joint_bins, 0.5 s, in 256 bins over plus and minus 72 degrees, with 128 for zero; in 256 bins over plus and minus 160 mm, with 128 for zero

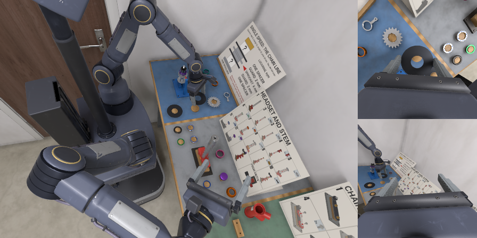R joints -3 -33 -57 101 46 85 57, 252 -439 456, 85 53 -10, 51 -75 43, 110. L joints -37 39 -19 106 6 30 139, 458 13 112, 16 -24 -96, -84 -54 0, 86. Torso joints 550. Base. Camera 32 -515 995, 27 43 -86, 92 -39 9

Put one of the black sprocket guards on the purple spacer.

128 128 128 128 128 128 128 255 125 104 115 132 118 144 140 172 129 128 128 128
